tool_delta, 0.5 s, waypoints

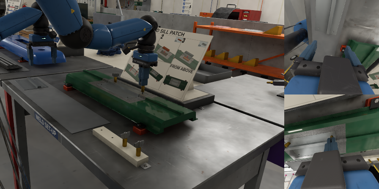R 25 292 1004, 0 100 0, 66 0 -75, 3. L -434 272 1165, 0 100 0, 76 0 66, 94. Base. Camera 399, 2 32 95, 100 -7 0

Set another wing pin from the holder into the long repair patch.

R500500509500500523497 L500500500500500501500 B500500500
